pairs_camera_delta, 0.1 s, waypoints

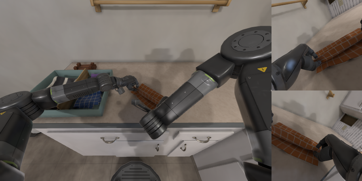R 146 89 495, 17 35 92, 64 -75 17, 0, tips 15 41 123, 17 55 124, 7 44 65, -10 42 59, -21 40 53. L 1 -12 601, 40 51 76, -65 75 -16, 0, tips 18 -40 123, 17 -55 124, 7 -45 63, -10 -43 56, -22 -42 51. Base. Head 0 42. Camera 435, 0 -72 -69

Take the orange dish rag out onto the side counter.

R: position x=-1 y=+0 z=+0 rotation rx=-0.1 ry=+0.2 rz=-0.2 grip=+6 thumb thumb_x=+0 thumb_y=-11 thumb_z=+2 index index_x=-2 index_y=+9 index_z=+1 middle middle_x=+0 middle_y=+0 middle_z=+5 ring ring_x=+0 ring_y=-1 ring_z=+3 little little_x=+1 little_y=-1 little_z=+5 | L: position x=+0 y=+0 z=-1 rotation rx=+0.2 ry=+0.2 rz=-0.2 thumb thumb_x=-2 thumb_y=+6 thumb_z=+1 index index_x=-1 index_y=-5 index_z=+1 middle middle_x=+0 middle_y=+1 middle_z=+7 ring ring_x=+0 ring_y=+1 ring_z=+4 little little_x=+1 little_y=+3 little_z=+4 | base forward=+0 left=+0 turn_left=+0.0 | head pan=+0.0 tilt=-0.7
